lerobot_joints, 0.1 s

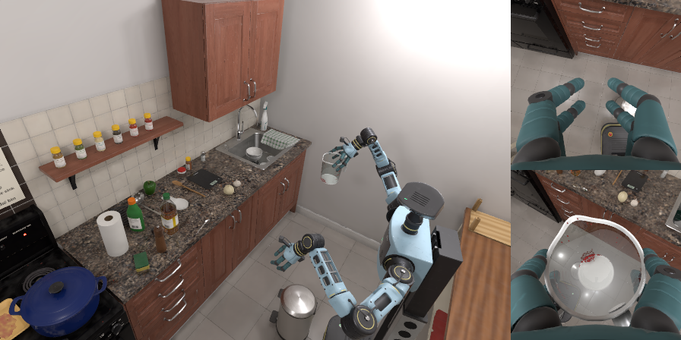R joints 111 71 -56 104 -81 102 -73, 452 -317 1375, 61 21 -76, 34 -94 2, 112, tips 19 -67 128, 19 67 129, -19 60 133, -19 -62 132. L joints 91 69 -71 114 -106 83 -46, 541 294 1180, 57 0 -82, 0 -100 0, 30, tips 19 23 131, 19 -23 131, -19 -23 131, -19 23 131. Torso joints 762. Base. Camera 354 1130 2231, 29 -77 -57, -92 -39 6
{"right_j1.pos": 111.2, "right_j2.pos": 71.0, "right_j3.pos": -56.0, "right_j4.pos": 103.8, "right_j5.pos": -81.1, "right_j6.pos": 101.5, "right_j7.pos": -72.8, "right_grip.pos": 100, "right_thumb_x.pos": 18.8, "right_thumb_y.pos": -66.8, "right_thumb_z.pos": 128.2, "right_index_x.pos": 18.6, "right_index_y.pos": 66.5, "right_index_z.pos": 129.0, "right_middle_x.pos": -18.6, "right_middle_y.pos": 59.9, "right_middle_z.pos": 132.5, "right_ring_x.pos": -18.6, "right_ring_y.pos": -62.1, "right_ring_z.pos": 131.8, "left_j1.pos": 91.3, "left_j2.pos": 68.9, "left_j3.pos": -71.2, "left_j4.pos": 113.6, "left_j5.pos": -105.8, "left_j6.pos": 82.9, "left_j7.pos": -46.3, "left_grip.pos": 27, "left_thumb_x.pos": 18.9, "left_thumb_y.pos": 23.3, "left_thumb_z.pos": 131.4, "left_index_x.pos": 18.6, "left_index_y.pos": -23.3, "left_index_z.pos": 130.8, "left_middle_x.pos": -18.6, "left_middle_y.pos": -23.3, "left_middle_z.pos": 130.9, "left_ring_x.pos": -18.6, "left_ring_y.pos": 23.1, "left_ring_z.pos": 131.4, "t1.pos": 761.9, "forward.pos": 0.0, "left.pos": 0.0, "turn_left.pos": 0.0}

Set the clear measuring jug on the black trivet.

{"right_j1.pos": 111.2, "right_j2.pos": 71.1, "right_j3.pos": -55.9, "right_j4.pos": 103.8, "right_j5.pos": -81.0, "right_j6.pos": 101.6, "right_j7.pos": -72.8, "right_grip.pos": 91, "right_thumb_x.pos": 17.6, "right_thumb_y.pos": -47.9, "right_thumb_z.pos": 133.2, "right_index_x.pos": 19.6, "right_index_y.pos": 36.6, "right_index_z.pos": 134.0, "right_middle_x.pos": -17.6, "right_middle_y.pos": 0.9, "right_middle_z.pos": 128.5, "right_ring_x.pos": -16.6, "right_ring_y.pos": -1.1, "right_ring_z.pos": 128.8, "left_j1.pos": 91.4, "left_j2.pos": 69.0, "left_j3.pos": -71.1, "left_j4.pos": 113.8, "left_j5.pos": -105.8, "left_j6.pos": 82.9, "left_j7.pos": -46.2, "left_grip.pos": 27, "left_thumb_x.pos": 19.0, "left_thumb_y.pos": 23.3, "left_thumb_z.pos": 131.4, "left_index_x.pos": 18.6, "left_index_y.pos": -22.9, "left_index_z.pos": 131.7, "left_middle_x.pos": -18.6, "left_middle_y.pos": -23.0, "left_middle_z.pos": 131.7, "left_ring_x.pos": -18.6, "left_ring_y.pos": 22.6, "left_ring_z.pos": 131.3, "t1.pos": 762.0, "forward.pos": 1.7, "left.pos": 56.3, "turn_left.pos": -2.2}
